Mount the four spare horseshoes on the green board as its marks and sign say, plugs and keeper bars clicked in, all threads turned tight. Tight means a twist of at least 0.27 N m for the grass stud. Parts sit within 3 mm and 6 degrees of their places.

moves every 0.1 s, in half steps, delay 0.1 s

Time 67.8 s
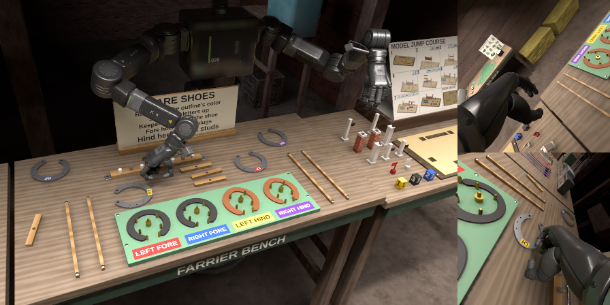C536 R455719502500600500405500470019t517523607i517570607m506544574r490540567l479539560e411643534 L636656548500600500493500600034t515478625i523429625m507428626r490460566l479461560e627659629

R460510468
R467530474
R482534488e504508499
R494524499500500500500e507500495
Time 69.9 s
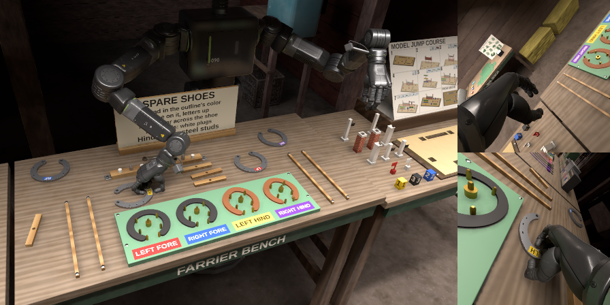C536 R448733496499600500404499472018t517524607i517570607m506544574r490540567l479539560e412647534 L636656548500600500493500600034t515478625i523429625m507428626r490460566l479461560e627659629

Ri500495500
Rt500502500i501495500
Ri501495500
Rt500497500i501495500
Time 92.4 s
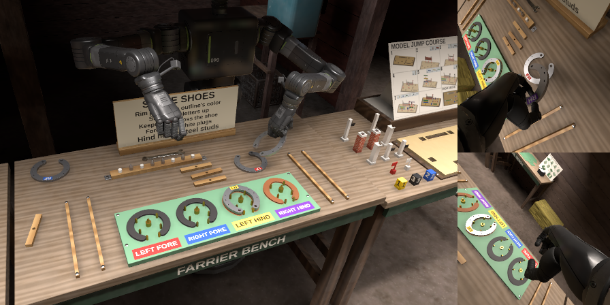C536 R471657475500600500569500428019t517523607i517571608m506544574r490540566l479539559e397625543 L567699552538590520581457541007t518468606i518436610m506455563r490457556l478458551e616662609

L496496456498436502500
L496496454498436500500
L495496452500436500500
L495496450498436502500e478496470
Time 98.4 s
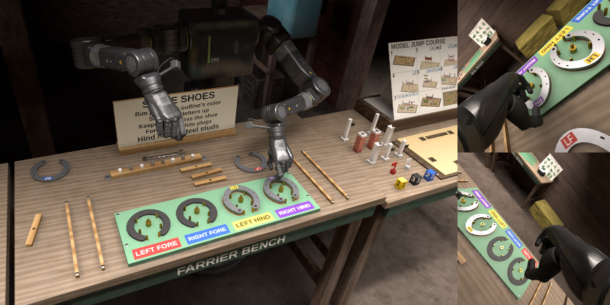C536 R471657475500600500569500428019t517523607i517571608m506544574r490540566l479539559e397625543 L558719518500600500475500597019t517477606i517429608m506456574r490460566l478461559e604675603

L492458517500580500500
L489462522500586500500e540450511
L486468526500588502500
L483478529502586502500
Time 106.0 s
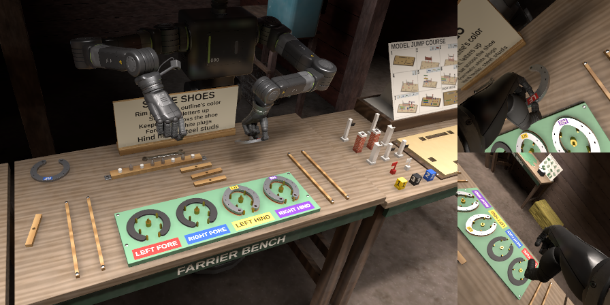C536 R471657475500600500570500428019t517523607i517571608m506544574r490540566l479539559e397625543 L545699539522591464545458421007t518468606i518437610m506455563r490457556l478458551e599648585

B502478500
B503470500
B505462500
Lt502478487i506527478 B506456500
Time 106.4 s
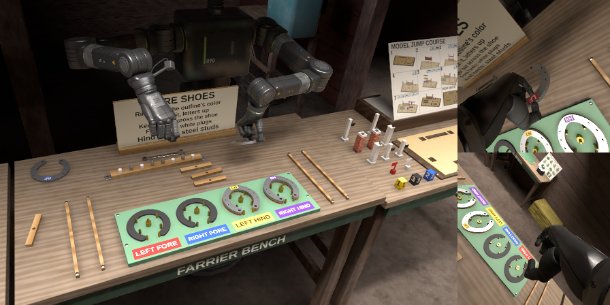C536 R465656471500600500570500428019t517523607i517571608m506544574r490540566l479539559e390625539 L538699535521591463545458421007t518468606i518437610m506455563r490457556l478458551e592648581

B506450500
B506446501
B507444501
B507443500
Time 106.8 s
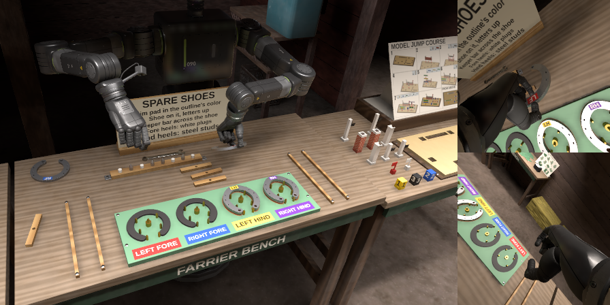C536 R446657460500600500570500428019t517523607i517571608m506544574r490540566l479539559e372625528 L520699524521591464545458421007t518468606i518437610m506455563r490457556l478458551e574648570

B507442499
B507443500
B507447501
B506451500
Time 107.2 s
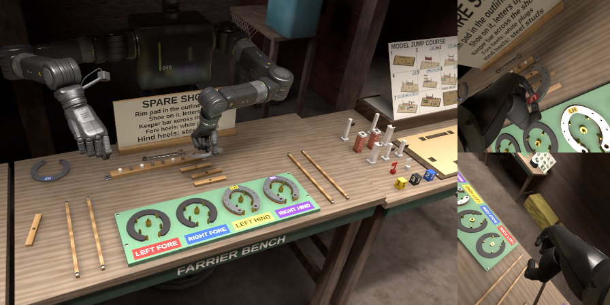C536 R424657447500600500570500428019t517523607i517571608m506544574r490540566l479539559e350625515 L498699511522591464545458421007t518468606i518437610m506455563r490457556l478458551e553648557

L505496505 B505455500
Lt502478488i506527477 B505463500
B504470500
B503478500
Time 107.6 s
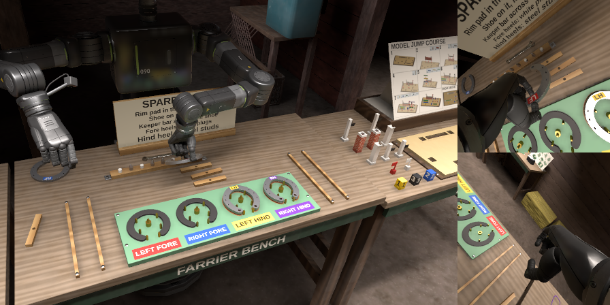C536 R407657437500600500570500428019t517523607i517571608m506544574r490540566l479539559e334625505 L481699501522591464545458421007t518468606i518437610m506455563r490457556l478458551e536648547

B501487500
hold
hold
hold
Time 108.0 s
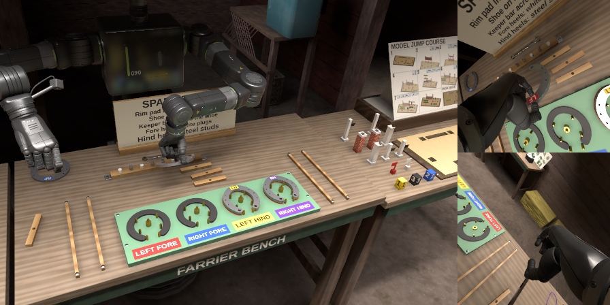C536 R402657434500600500570500428019t517523607i517571608m506544574r490540566l479539559e328625501 L476699497522591464545458421007t518468606i518437609m506455563r490457556l478458551e531648544

hold
hold
hold
hold
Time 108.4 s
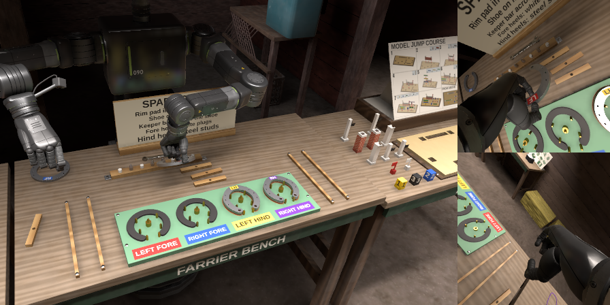C536 R403657434500600500570500428019t517523607i517571608m506544574r490540566l479539559e329625502 L476699498521591464545458421007t517468606i518437609m506455563r490457556l478458551e531648544

hold
hold
L497496497500492500500
R500498502 L490496490502480500500
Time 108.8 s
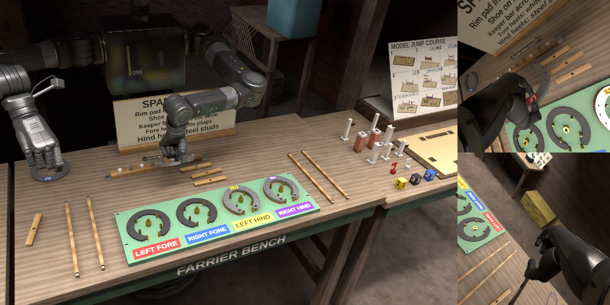C536 R402657434500600500570500428019t517523607i517571608m506544574r490540566l479539559e328625502 L476699498522591464545458421007t517468606i518437609m506455563r490457556l478458551e531648544

L482496481502468500500
L479496477500458502500
L478494472500446502500
L478494470500438502500t503478489i507527476
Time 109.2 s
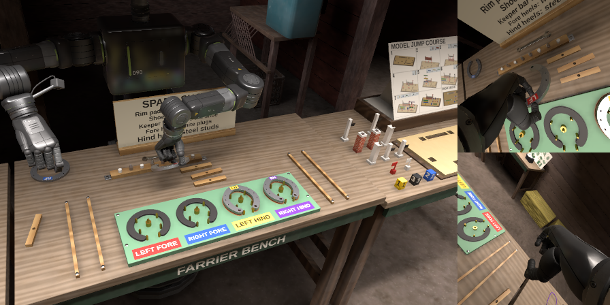C536 R402657434500600500570500428019t517523607i517571608m506544574r490540566l479539559e328625502 L473699494528591469559458431007t517468606i518437609m506455563r490457556l478458551e527649542

R503496505 L478496470500436500500
L478496472500434500500
L478494472500434502500
L480494473500432502500e482496490
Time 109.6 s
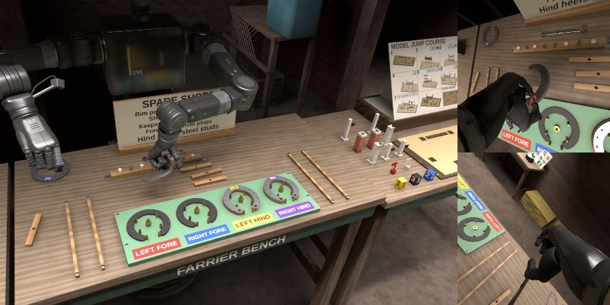C536 R402657434500600500570500428019t517523607i517571608m506544574r490540566l479539559e328625502 L469699488539591484583458463007t518469607i518437609m506455563r490457556l478458551e522650539

L481496475500434502500e482494490
L483496476498434500500
L485494478498434500500
L488496481500432502500
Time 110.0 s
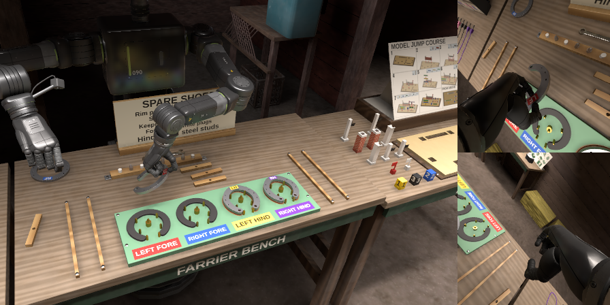C536 R402657434500600500570500428019t517523607i517571608m506544574r490540566l479539559e328625502 L465699483542591503590458504007t518469607i518437609m506455563r490457556l478458551e518649537

L493494484500434502500
L494496488500434502500
L491494484498434500500
L488496481498432500500
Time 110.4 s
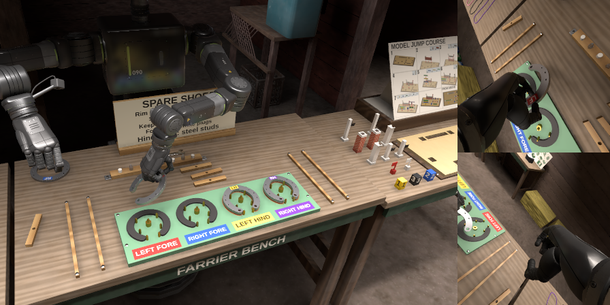C536 R402657434500600500570500428019t517523607i517571608m506544574r490540566l479539559e328625502 L463699480537590522579457544007t518469607i518437609m506455563r490457556l478458551e517649536

L487496476498434500500e482492490
L487496476498434501500e482492490
L487496475498434501500e478492489
L485496476498432501500
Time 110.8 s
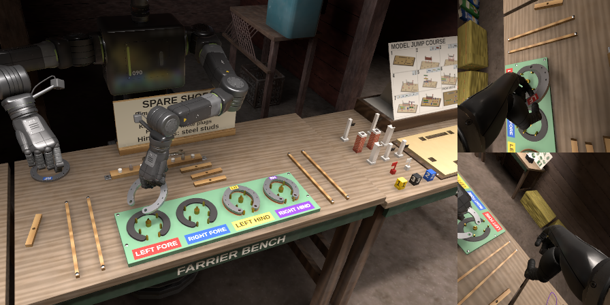C536 R402657434500600500570500428019t517523607i517571608m506544574r490540566l479539559e328625502 L460699475524590536550457575007t518469607i518437609m506455563r490457556l478458551e514649535

L487500476500434500500e474488490
L485500476500434500500e470480487
L485502474498434500500e466482486
L484504474498434500500
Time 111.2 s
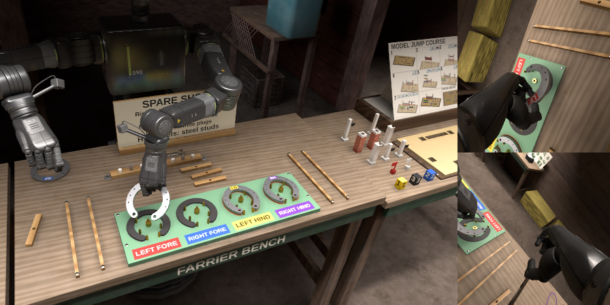C536 R402657434500600500570500428019t517523607i517571608m506544574r490540566l479539559e328625502 L457700470505590543511456589007t518469607i518437609m506455563r490457556l478458551e508646532

L485508476498440500500
L488510481498450500500
L493512488498462500500
L497512495498472500500
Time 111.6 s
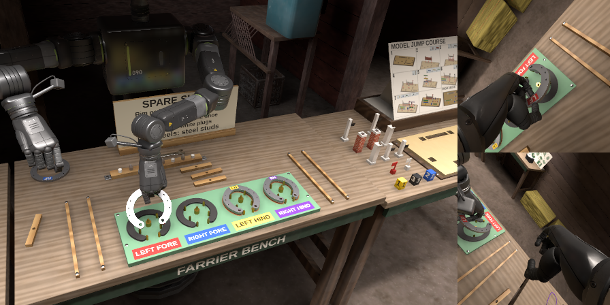C536 R402657434500600500570500428019t517523607i517571608m506544574r490540566l479539559e328625502 L453702465487590541474457586007t518469607i518437609m506455563r490457556l478458551e501646530

L500506500
L500500502496496499500
hold
hold
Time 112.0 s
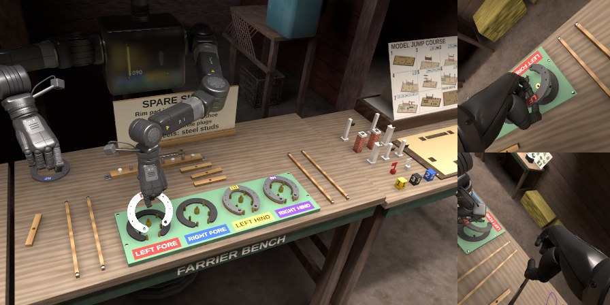C536 R402657434500600500570500428019t517523607i517571608m506544574r490540566l479539559e328625502 L452704464482590539463457583007t518469607i518437609m506455563r490457556l478458551e499647530

hold
L501502504498500501500
L501508506495502505500
L500516508494504507500
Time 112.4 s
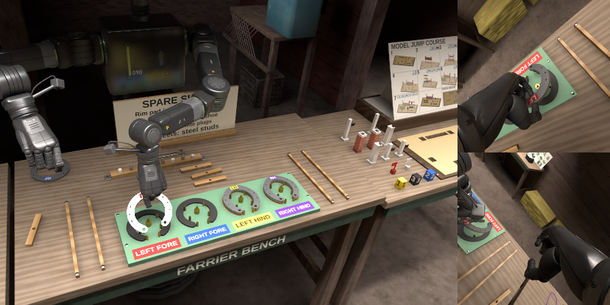C536 R402657434500600500570500428019t517523607i517571608m506544574r490540566l479539559e328625502 L452705464482591538464458583007t518469607i518437609m506455563r490457556l478458551e499648530

L498518508494504509500
L501522506
L499522504
L501518502
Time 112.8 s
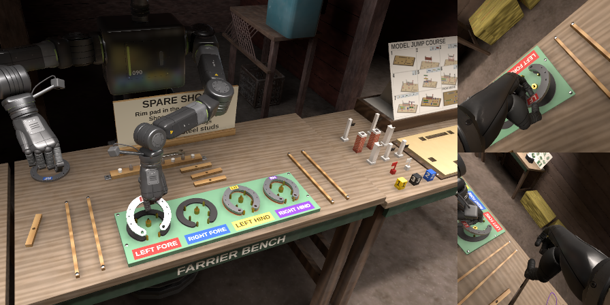C536 R402657434500600500570500428019t517523607i517571608m506544574r490540566l479539559e328625502 L451710465478591536468458585007t518469607i518437609m506455563r490457556l478458551e503652532

L500512502t502478489i507526475
L498512508491500496500
L497516512482500490500e513504505
L498522516475502484500e517506506
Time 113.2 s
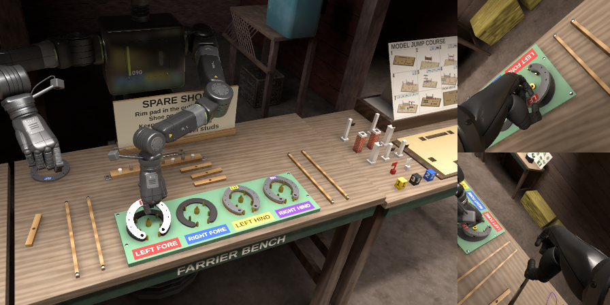C536 R402657434500600500570500428019t517523607i517571608m506544574r490540566l479539559e328625502 L451714465480592533467462586008t518469607i518438608m506455563r490457556l478458551e503654532

L496526516473502484500e513508505
L496530516471502483500e507516506
L495528513471500483500e502528511
L495526511473500485500e497538514
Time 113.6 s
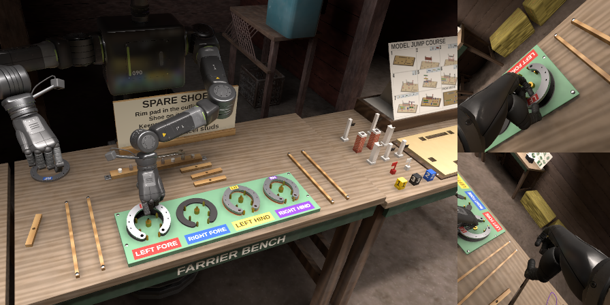C536 R402657434500600500570500428019t517523607i517571608m506544574r490540566l479539559e328625502 L450721467491598516465482592008t517469607i518438608m506455563r490457556l478458551e506656534

L498524510478502487500e493544515
L501516506482502490500e493536513
L499510506487500493500e492526508
L499502504493500496500i506525477e495514505
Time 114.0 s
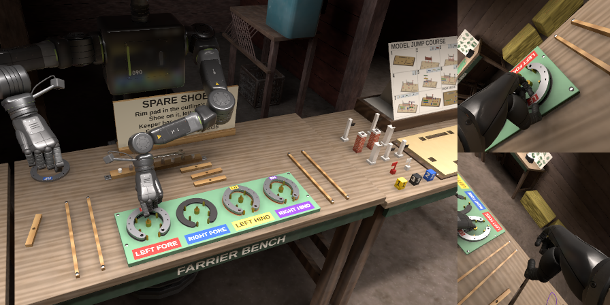C536 R402657434500600500570500428019t517523607i517571608m506544574r490540566l479539559e328625502 L450726467499600502464498593008t517470607i518438608m506455563r490457556l478458551e506664537

Le496506501
hold
L501496502
hold
L501498502t501488495i503515490
Lt500499500i500501500
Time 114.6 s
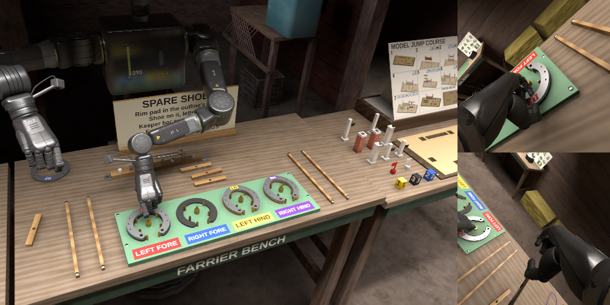C536 R402657434500600500570500428019t517523607i517571608m506544574r490540566l479539559e328625502 L450726468500600500465500593008t517470607i518438608m506455563r490457556l478458551e505666538

Lt500501500i500499500
Lt500502500i500498500
Lt500502500i500498499
Lt500503500i500497499
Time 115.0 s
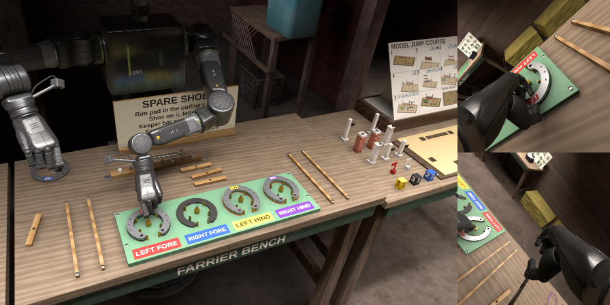C536 R402657434500600500570500428019t517523607i517571608m506544574r490540566l479539559e328625502 L450726467500600500465500594010t517471608i518437608m506455563r490457556l478458551e505666538

Lt499506500i499493500m500501504r500501504l500501503
Lt499504499m500501506
Lm500500506r500503504l501502506
Lt500500499m500500506r500501505
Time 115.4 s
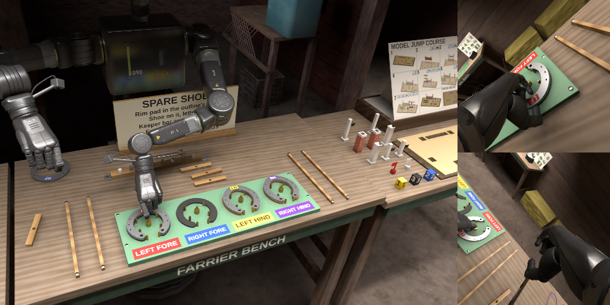C536 R402657434500600500570500428019t517523607i517571608m506544574r490540566l479539559e329625502 L450726467501600500465500594018t517477607i517430608m506456566r490458559l478459553e505666538

Lm500500505r500501505l500500503
Lm500500504r500500504l500500502
L501492502m500500502l500500502
L501484502
